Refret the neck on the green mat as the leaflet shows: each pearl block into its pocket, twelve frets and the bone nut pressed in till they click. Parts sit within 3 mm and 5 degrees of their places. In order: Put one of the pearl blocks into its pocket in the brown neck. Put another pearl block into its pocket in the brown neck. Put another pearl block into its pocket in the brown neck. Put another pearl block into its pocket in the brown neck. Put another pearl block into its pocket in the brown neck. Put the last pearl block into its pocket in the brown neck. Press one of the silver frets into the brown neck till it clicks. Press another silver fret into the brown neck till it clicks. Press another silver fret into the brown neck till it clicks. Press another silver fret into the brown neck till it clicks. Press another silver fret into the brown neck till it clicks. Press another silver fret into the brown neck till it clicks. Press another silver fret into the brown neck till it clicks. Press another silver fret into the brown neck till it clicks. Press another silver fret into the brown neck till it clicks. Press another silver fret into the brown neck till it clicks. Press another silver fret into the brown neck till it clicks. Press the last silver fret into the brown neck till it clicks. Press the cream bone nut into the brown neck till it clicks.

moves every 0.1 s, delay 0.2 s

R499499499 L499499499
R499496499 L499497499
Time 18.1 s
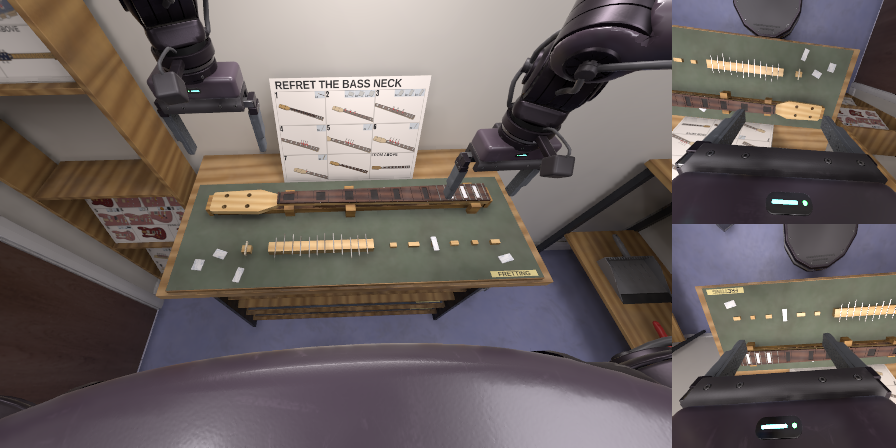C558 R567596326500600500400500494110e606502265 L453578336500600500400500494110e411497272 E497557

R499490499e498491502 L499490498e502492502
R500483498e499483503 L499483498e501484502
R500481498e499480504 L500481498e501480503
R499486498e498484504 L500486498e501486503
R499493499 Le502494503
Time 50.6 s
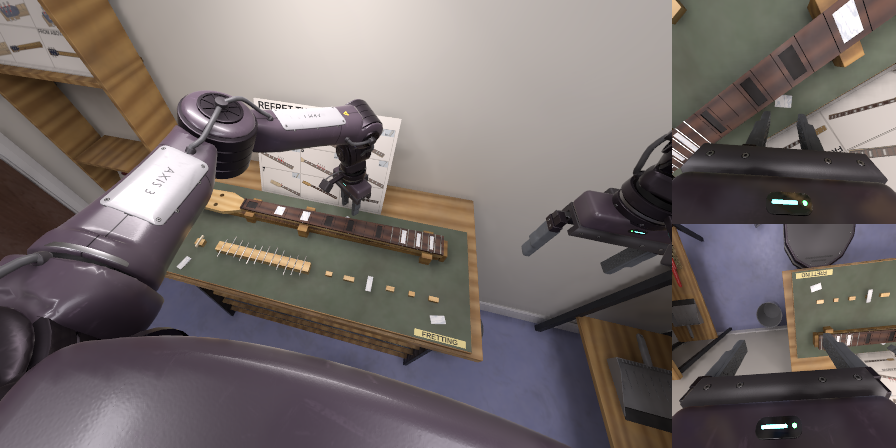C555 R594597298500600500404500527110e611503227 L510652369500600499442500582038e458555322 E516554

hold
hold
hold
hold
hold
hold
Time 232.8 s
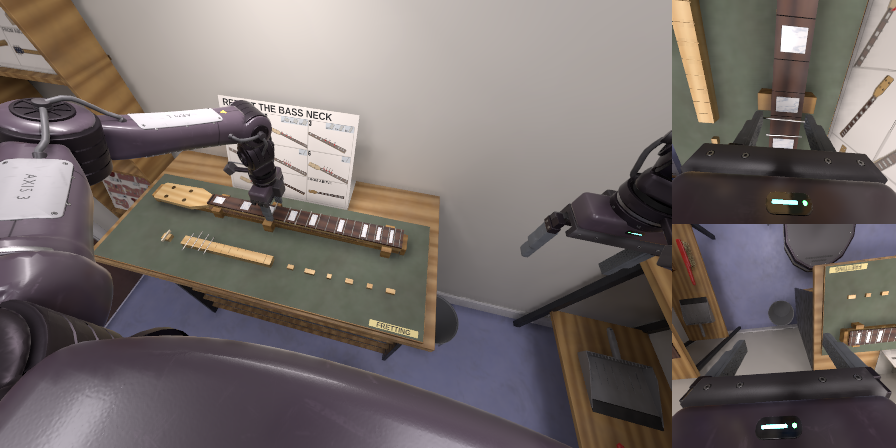C555 R594598298500600500404500527110e612503228 L454653368500600500526500597059e411553315 E516554

hold
hold
hold
hold
L499499499
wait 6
L499504499497500501500
L499508499495500501500
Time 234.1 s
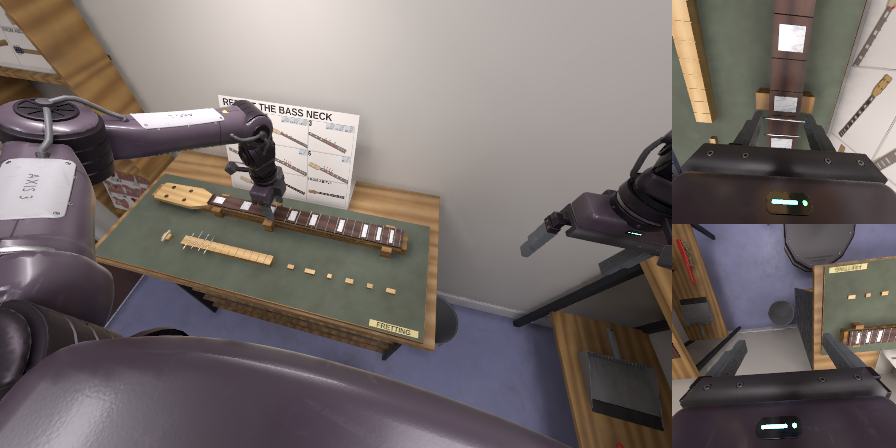C555 R594598298500600500404500527110e612503228 L454653369500600500526500597059e412553315 E516554

L500507499
L500504499
L501502498
L501500498
L500500498
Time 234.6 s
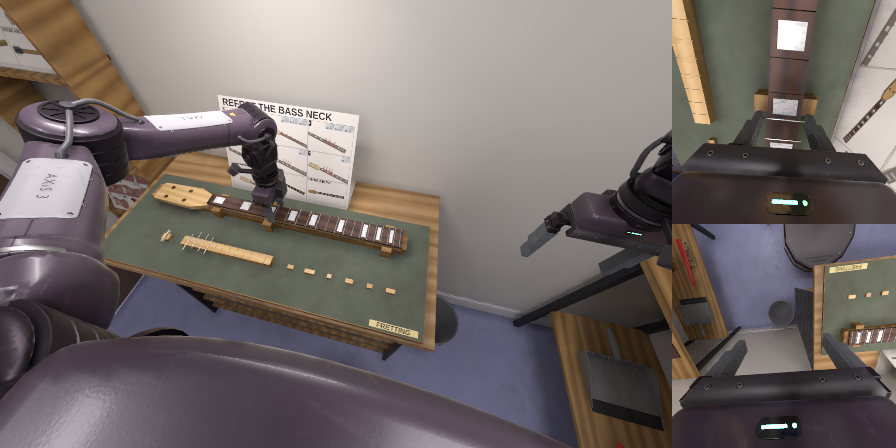C555 R594598298500600500404500527110e612503228 L454656369499600496525504597059e415555317 E516554

L499501499
L499502499
L499503499
L499505499
L499506499
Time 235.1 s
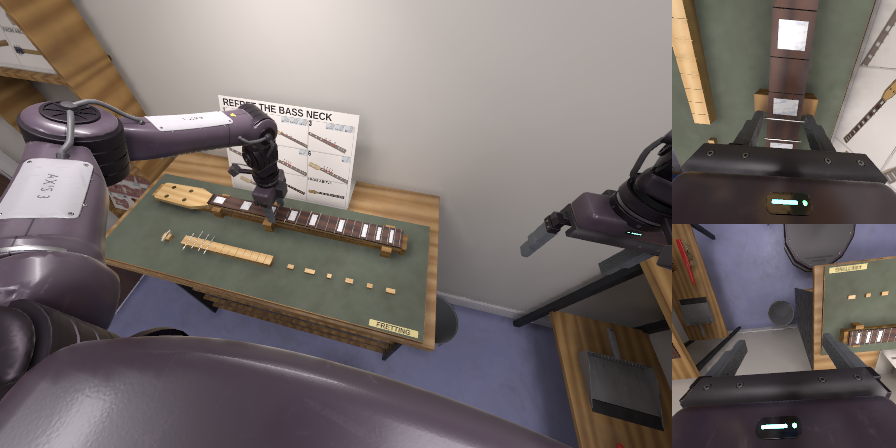C555 R594598298500600500404500527110e612503228 L454657369499600496525504597059e415555317 E516554

hold
L499506499499500500500
hold
hold
L499502499
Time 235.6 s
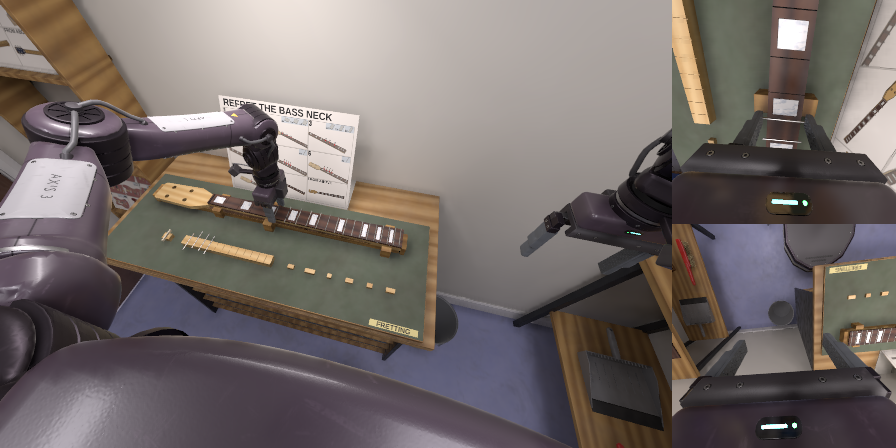C555 R594598298500600500404500527110e612503229 L454657369499600495525505597059e416555318 E516554

L499500499500500500510
L499500499500500500509
hold
hold
hold
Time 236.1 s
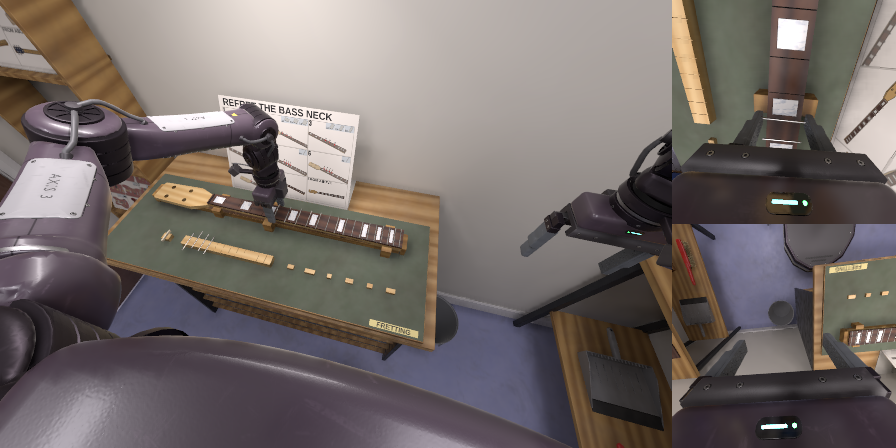C555 R594598298500600500404500527110e612503228 L454657369499600495525505597061e416555317 E516554

hold
L500498498501500500500
L500493499503500500500
L500489499504500499500
L500492499503500499500
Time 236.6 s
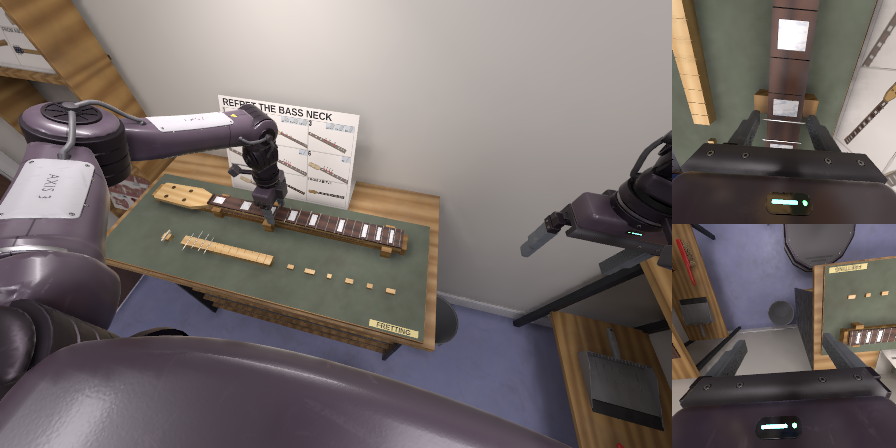C555 R594598298500600500404500527110e612503228 L454656369499600497525503597068e415555316 E516554

hold
hold
L500499499500500500460
L499499499500500500460
L499499499500500500460
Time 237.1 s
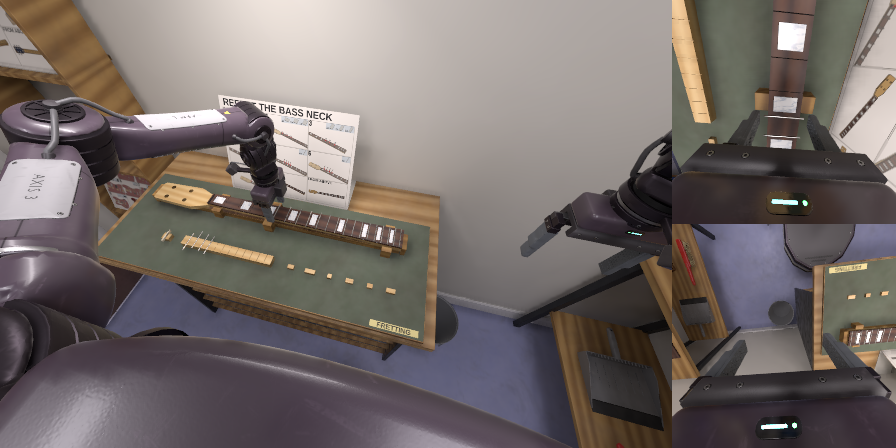C555 R594598298500600500404500527110e612503228 L454654369500600500525500597068e413554316 E516554

hold
hold
hold
hold
hold
L500499498500500500467
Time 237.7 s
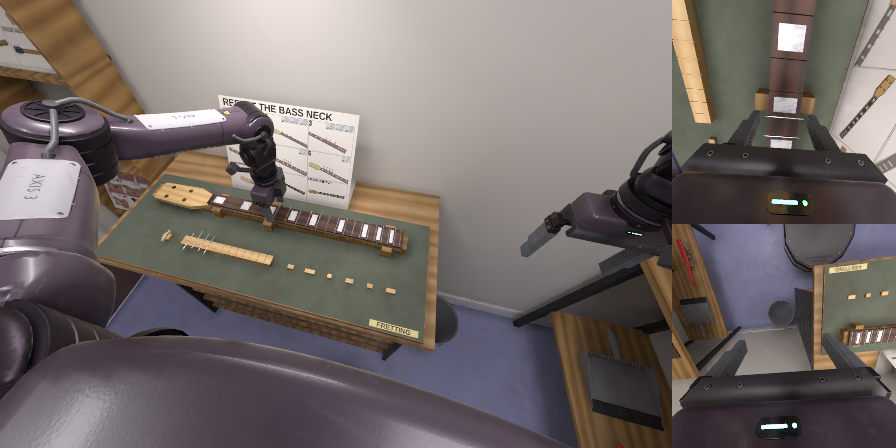C555 R594598298500600500404500527110e612503228 L454654369500600499525501597067e413554316 E516554

hold
hold
hold
L500500499
L500502499
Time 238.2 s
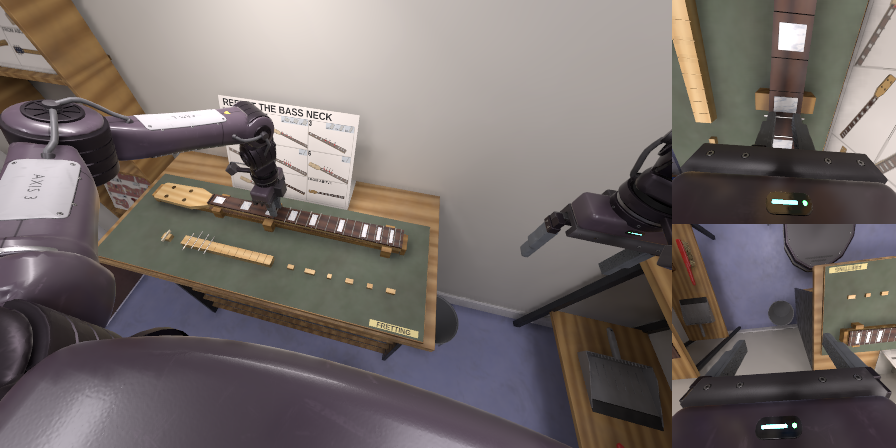C555 R594598298500600500404500527110e612503228 L454654369500600499525501597020e413554316 E516554

L500504499
L499506499
L499509498
hold
L499508499500500500500
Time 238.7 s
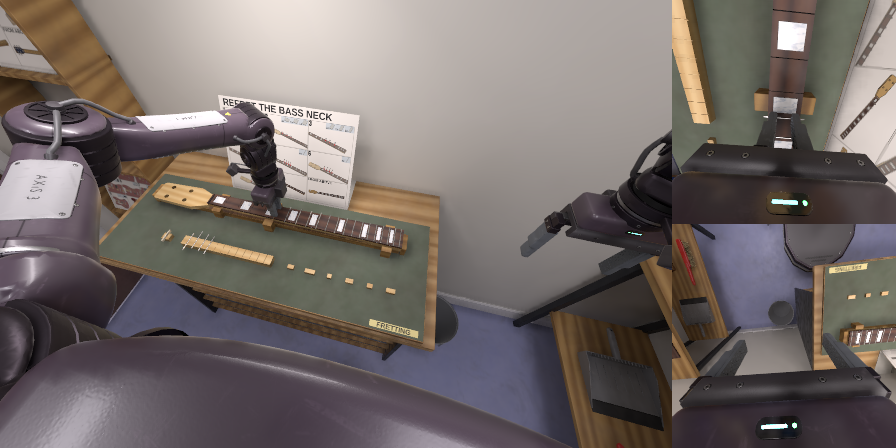C555 R594598298500600500404500527110e612503228 L454655369500600500525500597020e413555316 E516554

hold
hold
L499502499
L499496499
L499493498
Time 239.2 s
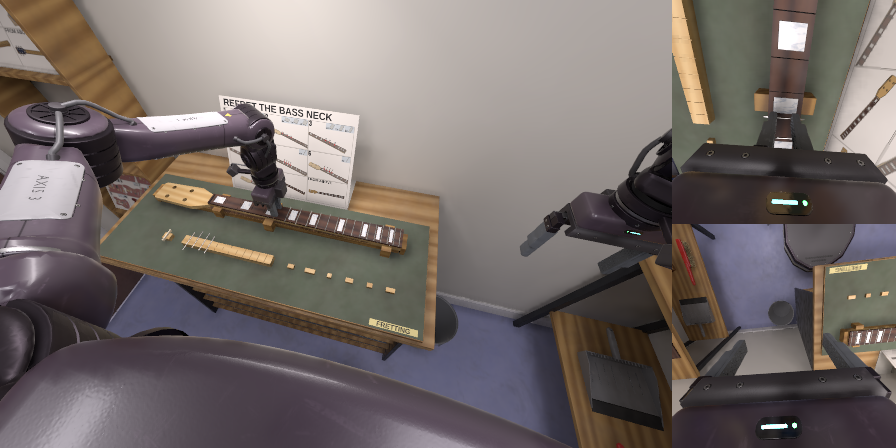C555 R594598299500600500404500527110e612503229 L454655370500600500525500597020e413555317 E516554

L498493497
L492494493
L485495490500500500540
L476497486500500500540e483494491
L468499482500500500540
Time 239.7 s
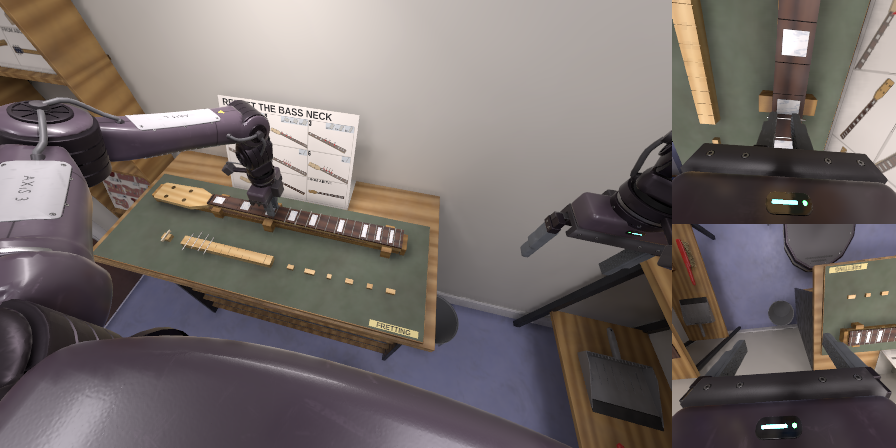C555 R594598298500600500404500527110e612503228 L452653367500600500525500597020e410554314 E516554

L460500478500500500540
L454500475500500500540
L452501473500500500530
L452503473
L456506475
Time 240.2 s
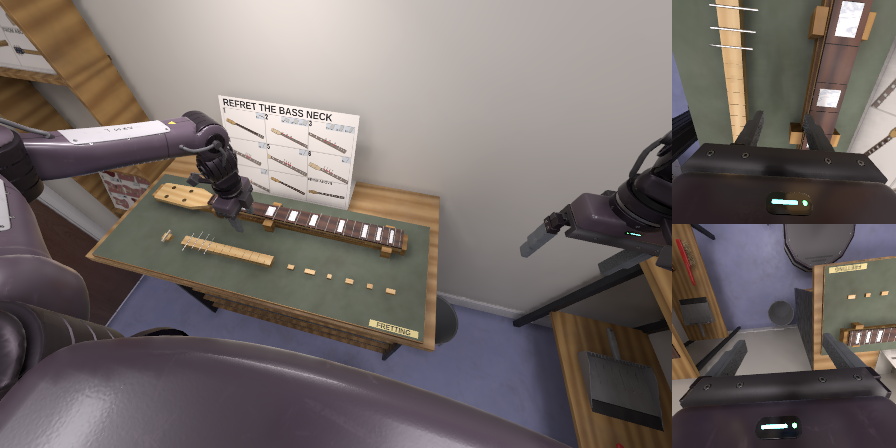C555 R594598298500600500404500527110e612503228 L431653356500600500525500597060e395552303 E516554

L461509477
L469510482
L477509487
L487507492
L494505495
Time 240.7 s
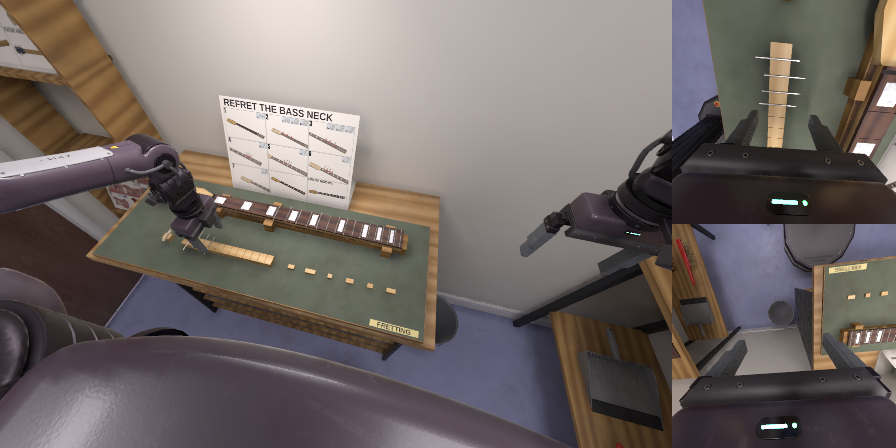C555 R595598298500600500404500527110e612503228 L409658345500600500525500597072e381553286 E516554

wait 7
L501499499
hold
hold
L502503499
L503508499
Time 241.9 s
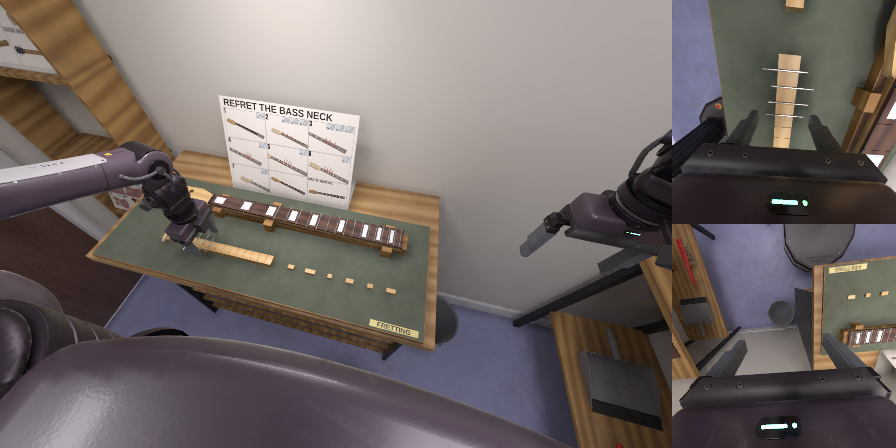C555 R595598298500600500404500527110e612503228 L407659344500600500525500597072e381554285 E516554

L502510499
L501508499
L500504498
hold
hold
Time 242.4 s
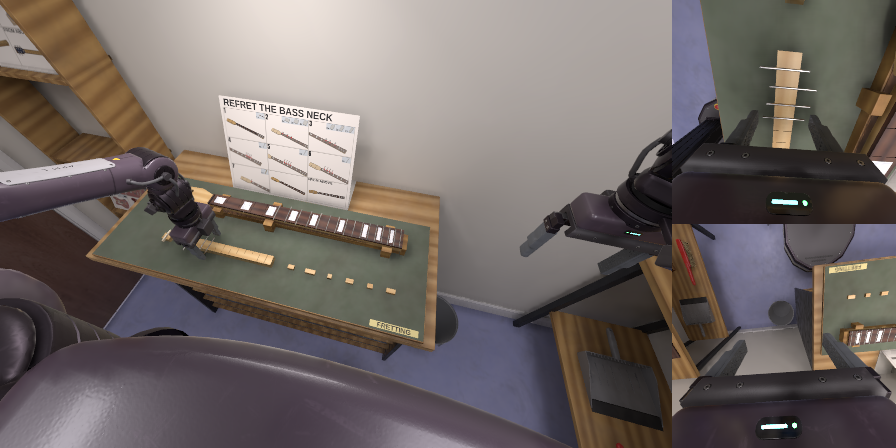C555 R595598298500600500404500527110e612503228 L408664344500600500525501597072e382554286 E516554

L501499499500500500460
L501499499500500500460
L500499499500500500460
L500499499500500500460
L500499499500500500490
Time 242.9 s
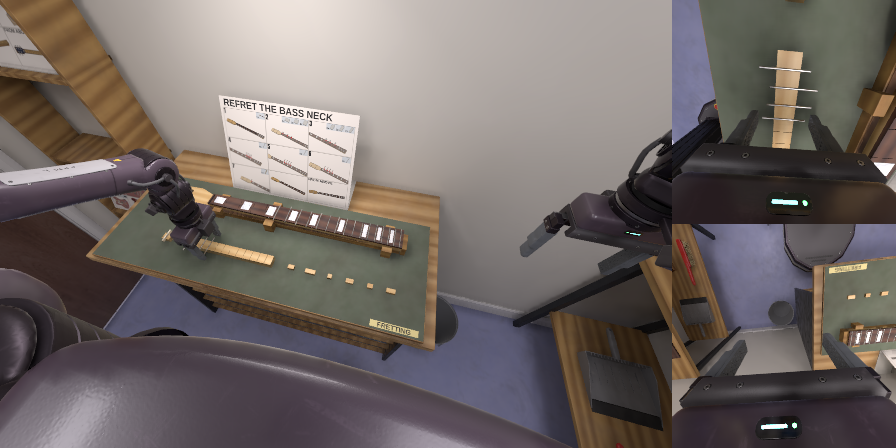C555 R595598298500600500404500527110e612503228 L408664344500600500525500597067e382554287 E516554

L500499499501500500490
L500499499501500500490
L500497499
L501494499
L504489502
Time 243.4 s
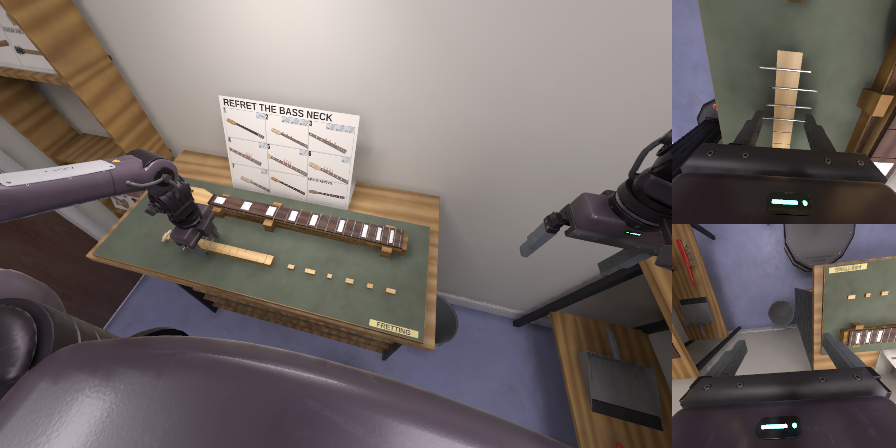C555 R595598298500600500404500527110e612503228 L408664344500600500525500597059e382554286 E516554

L509485505
L517482510
L524482515
Re498500503 L530485521e519495528
L536488525
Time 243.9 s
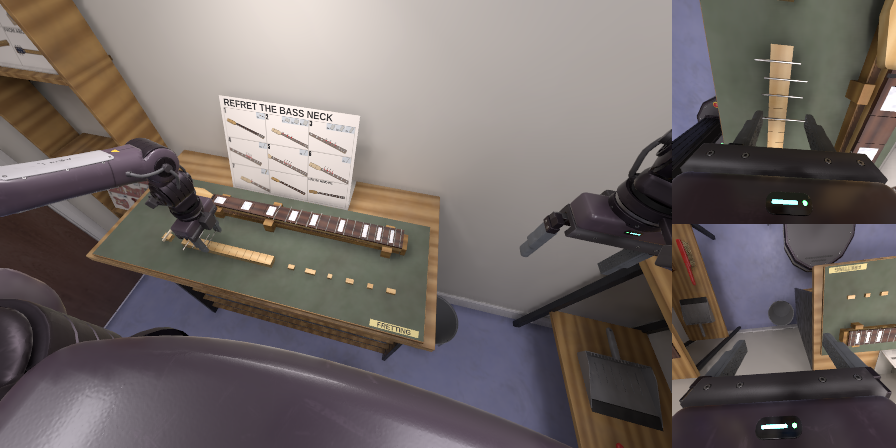C555 R595598298500600500404500527110e612503229 L413657347500600500525500597059e384553290 E516554

L540492529
L541497529
L539499526
L534499523
L527500518
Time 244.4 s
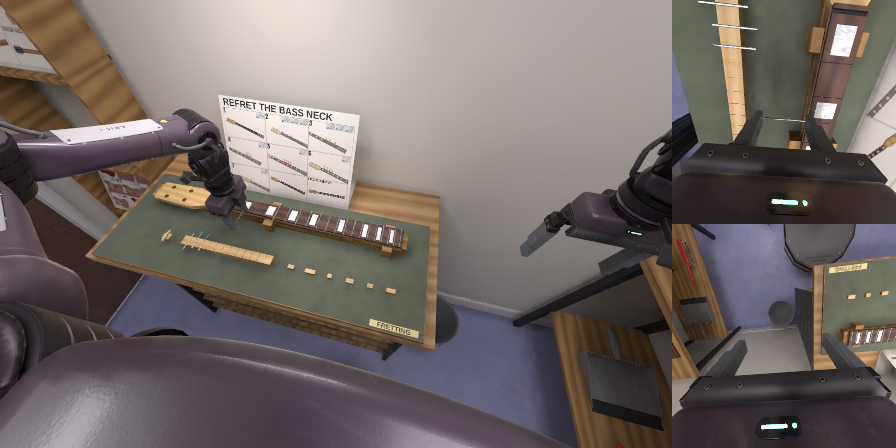C555 R594598298500600500404500527110e612503228 L431653361500600500525500597059e396552304 E516554

L520501513
L512501508
L505501503
L501500500
hold
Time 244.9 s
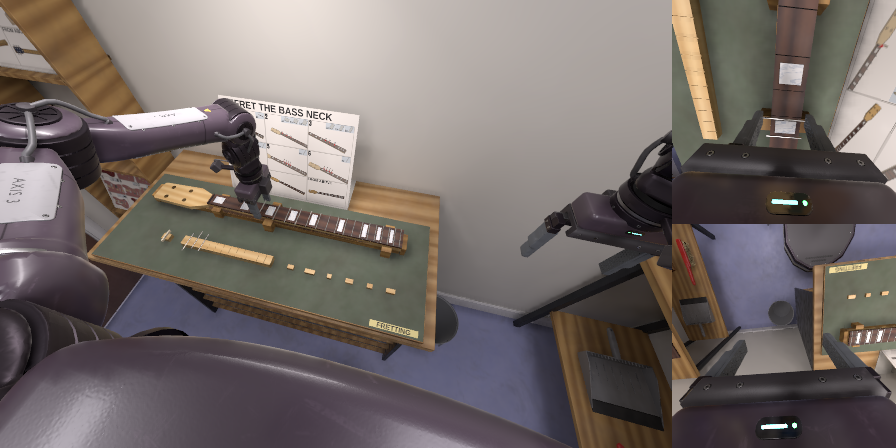C555 R594598298500600500404500527110e612503228 L445653371500600500525500597059e408553313 E516554

hold
L500499499
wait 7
L499499499
hold
hold
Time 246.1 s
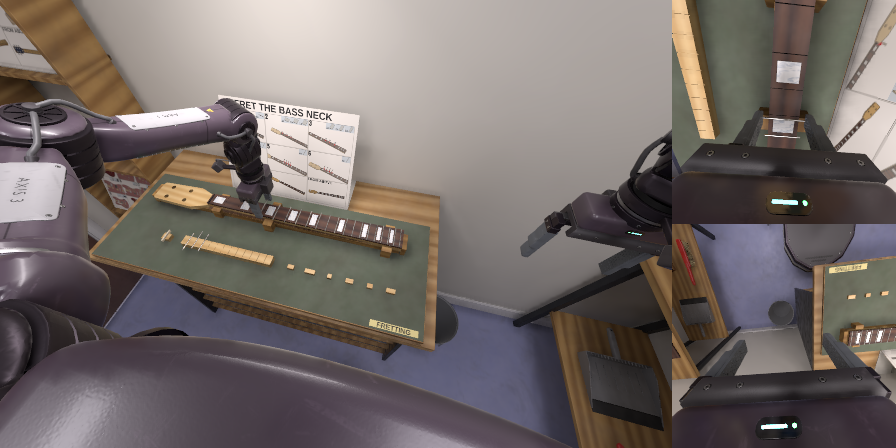C555 R594598298500600500404500527110e612503228 L445653371500600500525500597059e409554313 E516554

hold
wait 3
L500504498
L500507498
L500507499
L500505499
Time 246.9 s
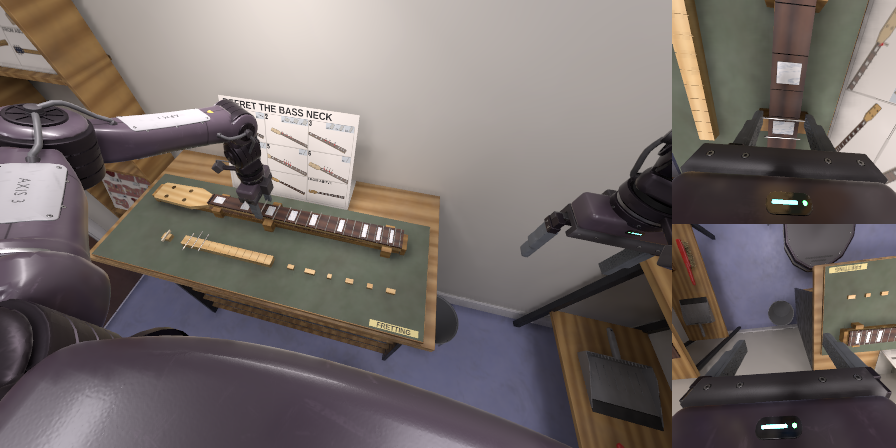C555 R594598298500600500404500527110e612503228 L445655371500600500525500597059e409554313 E516554

L502502498
L503501498
L501501498e505499504
L499501499
L499502499
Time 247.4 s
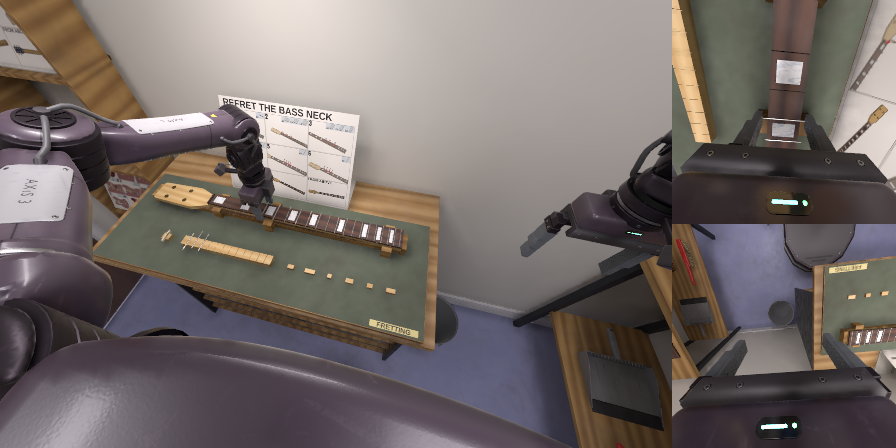C555 R594598298500600500404500527110e612503228 L445657371500600500525500597059e409555314 E516554

L499503498
L499505498
L499506498
hold
L499506498
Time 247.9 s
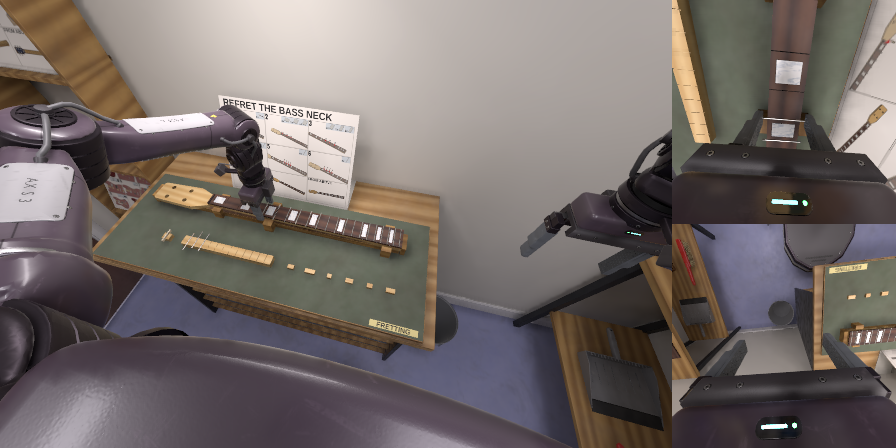C555 R594598298500600500404500527110e612503229 L445657372500600501525499597059e410555315 E516554

hold
hold
L499502498
L499500498499500500510
L499500498499500500509
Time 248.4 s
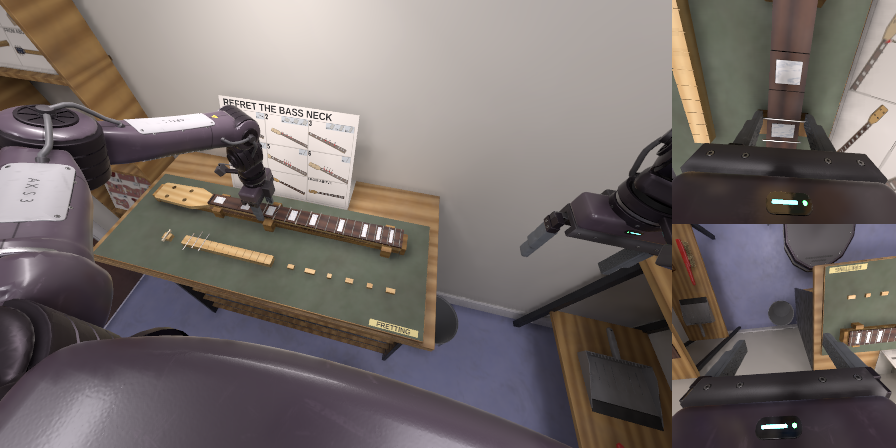C555 R594598298500600500404500527110e612503229 L445657372500600501525499597059e410555315 E516554

hold
hold
hold
hold
L500498499
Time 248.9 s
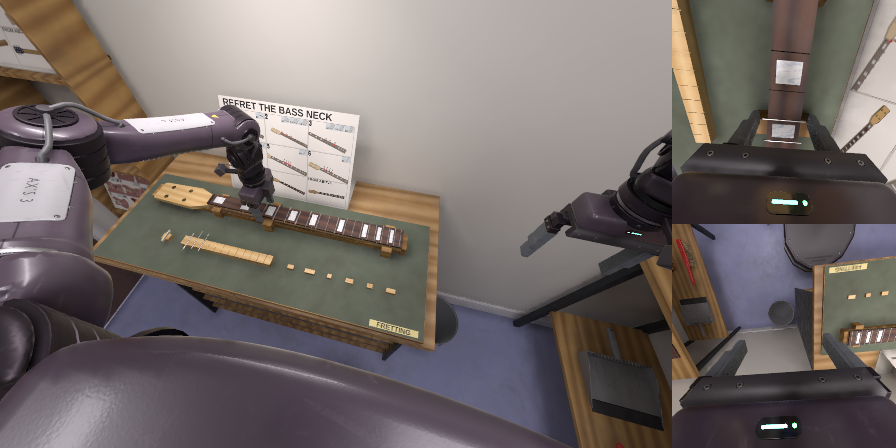C555 R594598298500600500404500527110e612503228 L445657371500600500525500597068e410555314 E516554

L500493499
L499489499
L499492499
hold
hold
L500499499500500500460
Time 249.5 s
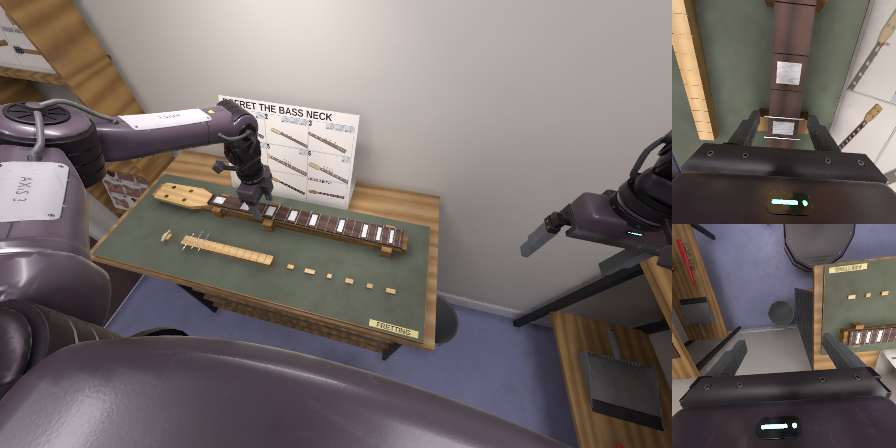C555 R594598298500600500404500527110e612503228 L445654371500600500525500597068e409553314 E516554

L500499498500500500460
L500499498500500500460
hold
L500499499501500500460
L500499499501500500473
L500499499500500500500
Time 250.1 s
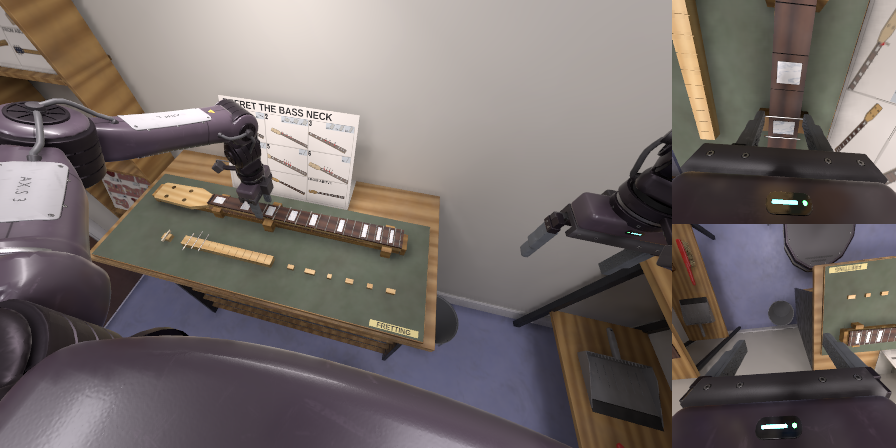C555 R594598298500600500404500527110e612503228 L445654371500600499525501597047e409553314 E516554

hold
hold
L500502498
L500504499
L499506499
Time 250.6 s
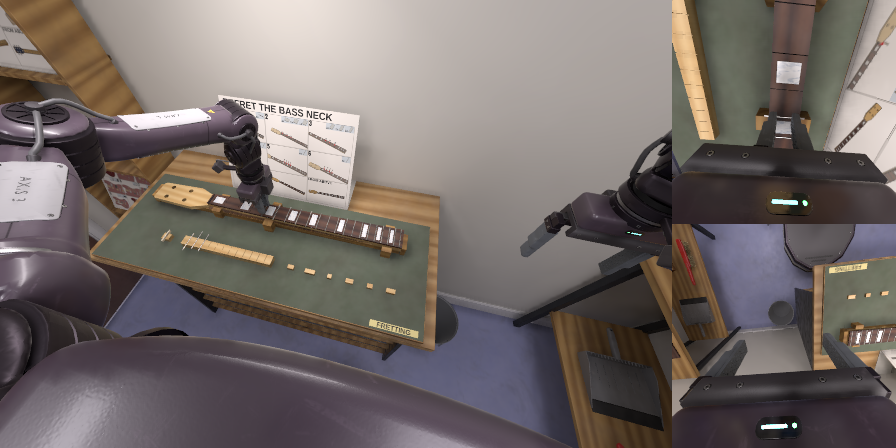C555 R594598298500600500404500527110e612503228 L445654371500600500525500597020e409553314 E516554

L500509499
hold
hold
hold
L499502499
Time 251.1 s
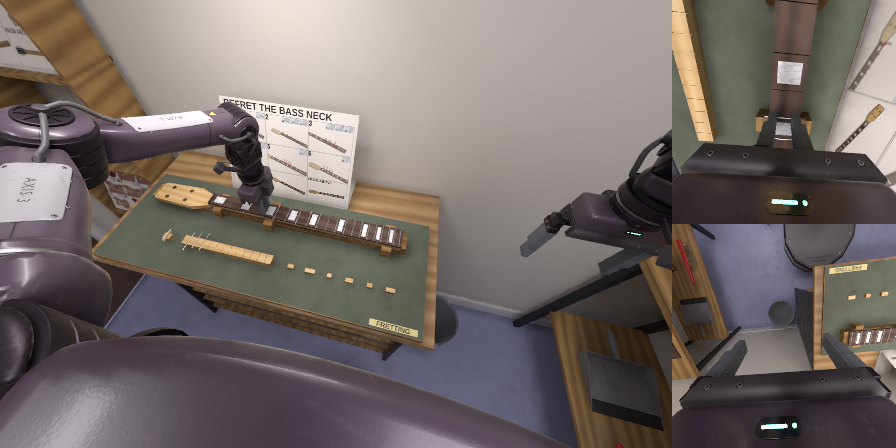C555 R594598298500600500404500527110e612503229 L445655372500600500525500597020e410554315 E516554

L499496499
L499494499
L498493497
L494493493
L487495491500500500540
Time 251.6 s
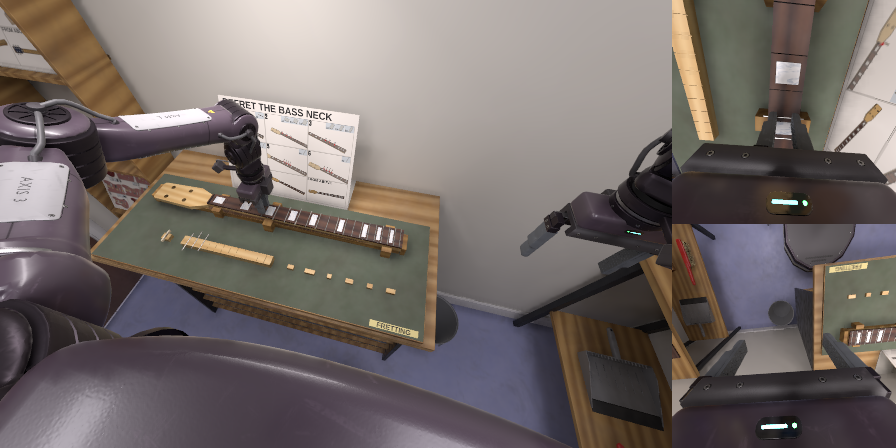C555 R594598298500600500404500527110e612503227 L445654371500600499525500597020e408553313 E516554

L479498487500500500540
L472499483500500500540
L464499478500500501540
L457500475501500502539
L456501473500500500500
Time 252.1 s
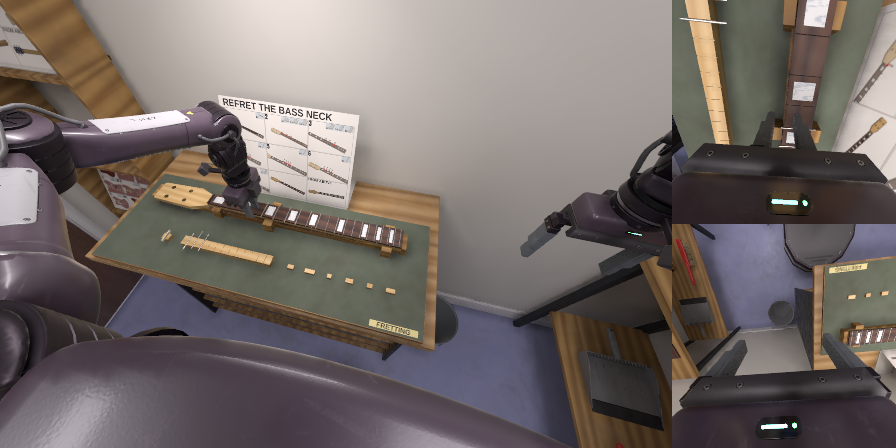C555 R594598298500600500404500527110e612503228 L436653366500600500525500597033e400552308 E516554

L456503473
L459507475500500499500
L464509477
L473509482
L480509487
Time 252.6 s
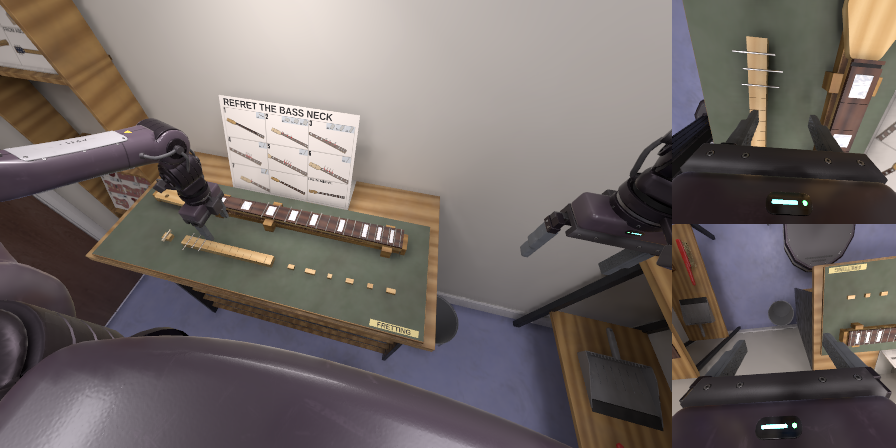C555 R595598298500600500404500527110e612503228 L413655352500600500525500597072e385553291 E516554

L488507492
L495504496
L499501497
hold
hold
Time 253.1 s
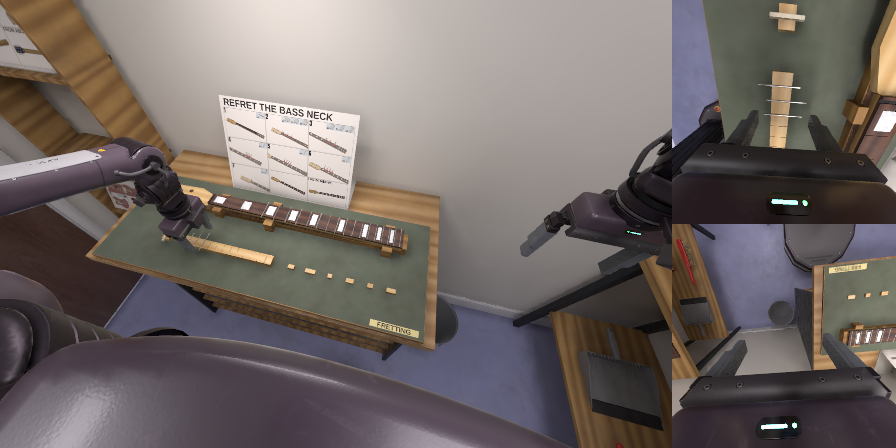C555 R595598298500600500404500527110e612503228 L403659347500600500525500597072e381554285 E516554

L500499499
hold
hold
hold
hold
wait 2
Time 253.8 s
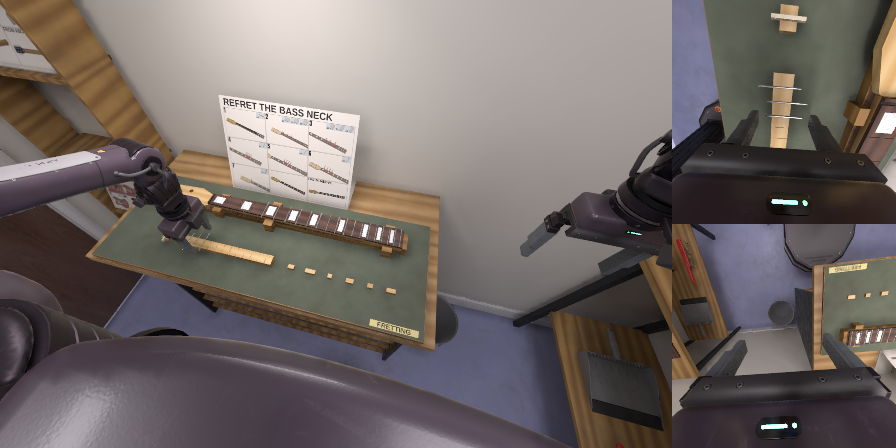C555 R595598298500600500404500527110e612503228 L402659346500600500525500597072e381554285 E516554

L501499499
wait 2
L503504498
L504510498
L503511499
L502508500e504499508
L500504499
hold
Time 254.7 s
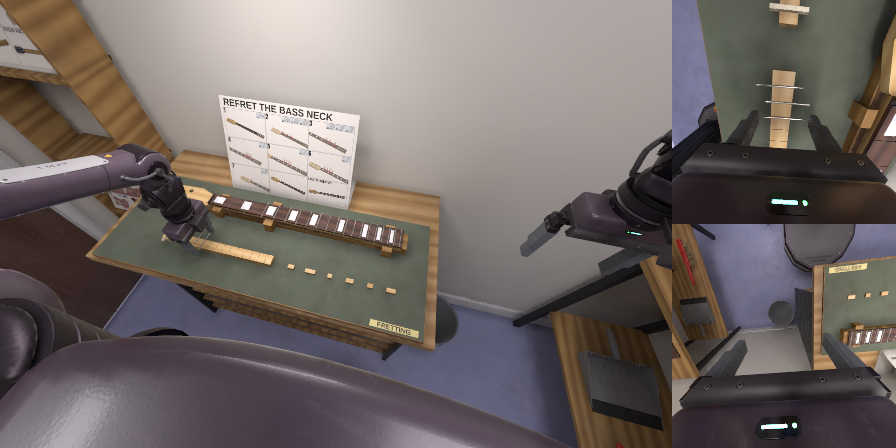C555 R595598298500600500404500527110e612503228 L404663346500600500526500597072e382554287 E516554

L500499498
L501499499500500500460
L501499499500500500460
L501499499500500500460
hold
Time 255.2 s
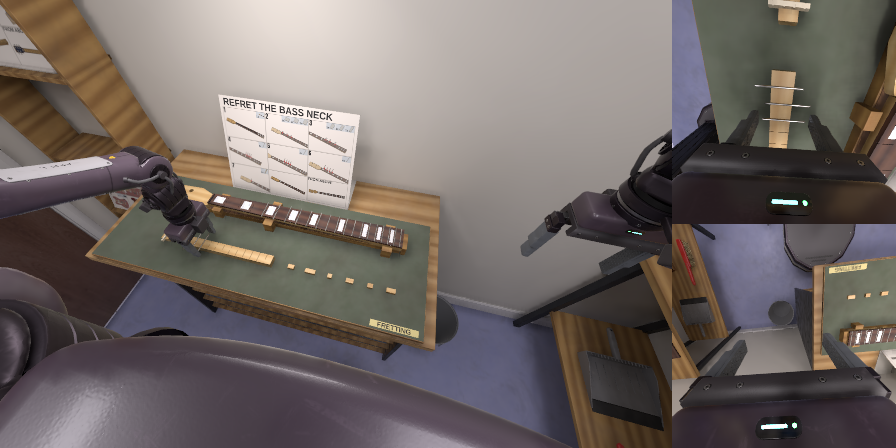C555 R595598298500600500404500527110e612503228 L404664346500600500525500597072e382554287 E516554

hold
L500499498500500500460
L500498500500500500490
L500498500500500500490
L500498500501500500490
